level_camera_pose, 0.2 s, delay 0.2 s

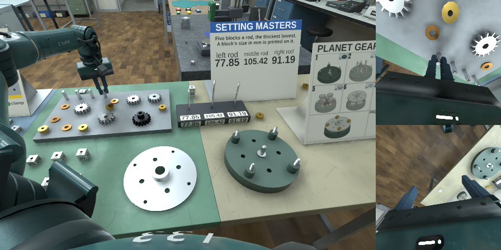R 430 107 74, 0 100 0, -86 0 51, 110. L -337 390 616, -5 100 7, -88 -1 -48, 12. Base. Head 30 43. Camera 441, 0 69 73, 100 0 0
R607527268500600500414500551110 L416597404495600507412499452012 B500500500 E500500

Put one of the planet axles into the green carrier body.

L416596404495600508412499452000
